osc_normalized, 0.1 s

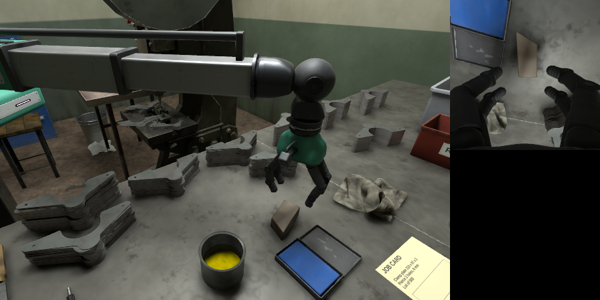R 990 -84 851, 0 0 -100, -88 47 0, 65, tips 18 -41 147, 18 40 146, -18 40 146, -18 -40 146. Camera 899 -538 1220, -12 85 -52, 99 14 -1

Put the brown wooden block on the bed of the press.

[0.000, 0.000, -0.067, 0.000, 0.000, 0.000, -0.04, 0.000, 0.000, 0.000, 0.000, 0.000, 0.000, 0.000, 0.000, 0.000, 0.000, 0.000, 0.000]
